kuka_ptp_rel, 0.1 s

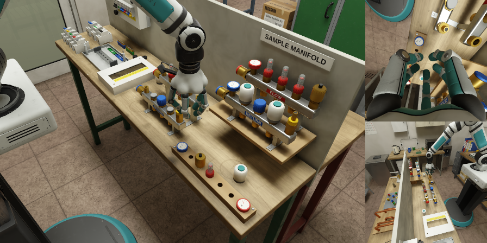R joints 25 30 108 0 43 10, 526 -212 190, 0 1 -100, 82 -57 -1, 32, tips 0 -24 147, 22 -8 146, 14 19 147, -14 20 147, -23 -7 147. Torso joints 842. Base. Camera 93 -744 768, 45 59 -68, 78 -62 -2

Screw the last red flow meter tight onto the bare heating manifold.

PTP_REL {A1 1.33, A2 0.60, A3 -0.43, A4 0.29, A5 -0.34, A6 -5.60}
GRIP(31.4)
